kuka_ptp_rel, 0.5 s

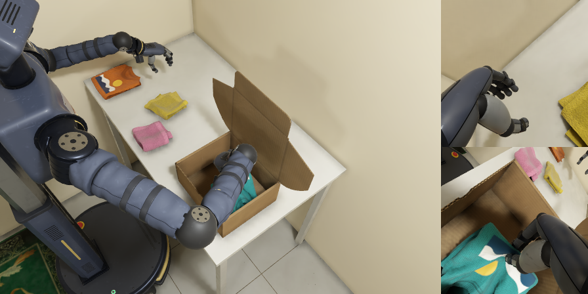R joints 74 66 -96 97 108 -56 -80, 464 -304 884, 13 -14 -98, -14 98 -16, 1, tips 14 35 125, 19 50 125, 4 51 125, -13 47 122, -28 48 109. L joints 14 46 -21 110 28 -60 27, 556 295 903, 17 -1 -98, -98 9 -17, 50, tips 15 -14 125, 21 -79 125, 4 -79 125, -13 -80 122, -28 -82 109. Torso joints 748. Base. Camera 79 -804 1933, 34 48 -81, 81 -58 0

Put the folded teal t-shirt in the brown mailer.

R: PTP_REL {A1 -1.89, A2 -3.56, A3 -1.38, A4 0.12, A5 -4.70, A6 3.35, A7 4.57}
R: GRIP(0.0)
L: GRIP(50.6)
